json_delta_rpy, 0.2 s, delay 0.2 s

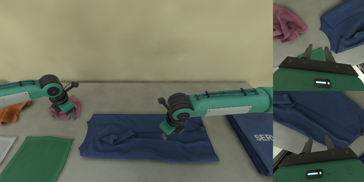R 383 -147 937, 0 0 -100, 61 -79 0, 44. L 484 336 936, -1 -1 -100, -62 -78 1, 44. Base. Head 0 46. Camera 136 1 1475, 69 0 -72, 0 -100 0

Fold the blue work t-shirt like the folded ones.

{"right": {"position": {"x": -4.7, "y": 38.7, "z": -1.0}, "rotation": {"roll": -0.1, "pitch": 0.0, "yaw": 5.0}, "grip": 0.38}, "left": {"position": {"x": 13.6, "y": -10.9, "z": -3.9}, "rotation": {"roll": 0.0, "pitch": 0.2, "yaw": -4.5}, "grip": 0.37}}
